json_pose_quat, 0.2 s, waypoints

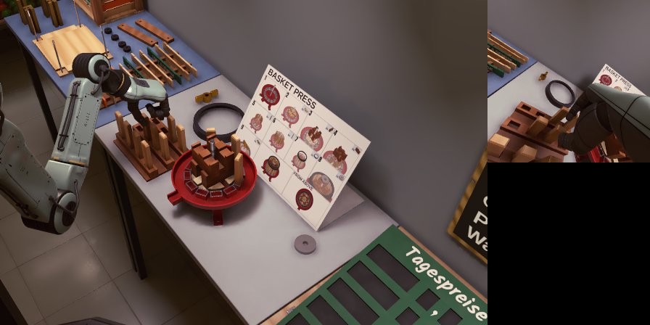R 386 389 145, 3 1 -100, 97 25 3, 16, tips 19 32 149, 20 82 151, 8 53 89, -13 48 80. Base. Camera 371 -740 1103, 17 68 -72, 97 -23 0
{"arm": {"position": [0.386, 0.389, 0.145], "rotation": [0.009, 0.610, 0.792, 0.015], "gripper": 0.016, "thumb": [0.019, 0.032, 0.149], "index": [0.020, 0.082, 0.151], "middle": [0.008, 0.053, 0.089], "ring": [-0.013, 0.048, 0.080]}, "base": [0.000, 0.000, 0.000]}

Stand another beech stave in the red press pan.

{"arm": {"position": [0.388, 0.389, 0.142], "rotation": [0.009, 0.614, 0.789, 0.015], "gripper": 0.017, "index": [0.020, 0.081, 0.150]}}
